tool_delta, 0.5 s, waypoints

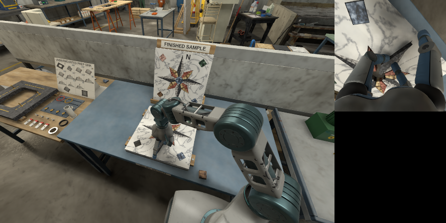R -26 643 370, -1 100 1, -91 -1 41, 12, tips 0 -15 157, 97 0 156, 0 16 157, -98 0 156. Base. Camera 693, 0 73 68, 100 0 0

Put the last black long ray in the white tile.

R500500489501501501517t500491500i514500492m500508500r485500491 B500500500
